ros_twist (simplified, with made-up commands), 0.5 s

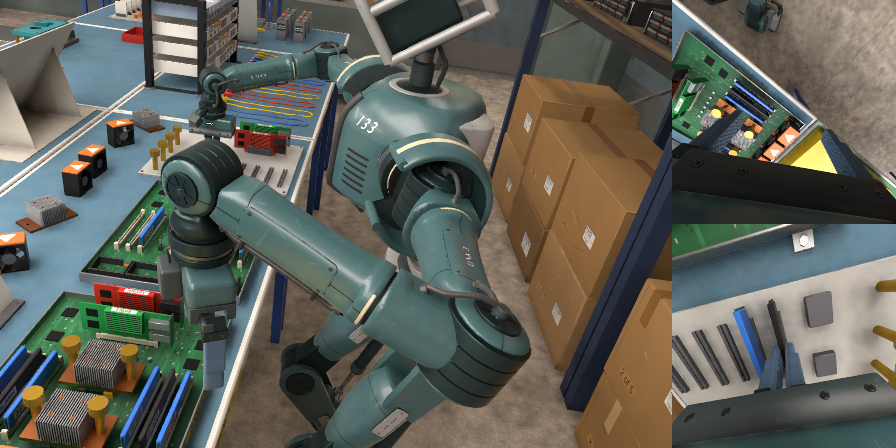R 397 -496 30, 0 0 -100, 98 -21 0, 6. L 351 408 219, 0 0 -100, -26 97 0, 110. Base. Camera 312 913 679, -16 -85 -50, -99 12 12

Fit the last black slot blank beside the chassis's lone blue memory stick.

right_twist: {linear: {x: 0.006, y: 0.017, z: 0.040}, angular: {x: 0.00, y: 0.00, z: 0.00}}
right_gripper: {position: 0.000}
left_twist: {linear: {x: 0.000, y: 0.000, z: 0.000}, angular: {x: 0.00, y: 0.00, z: 0.00}}
left_gripper: {position: 0.110}
cmd_vel: {linear: {x: 0.000, y: 0.000}, angular: {z: 0.000}}
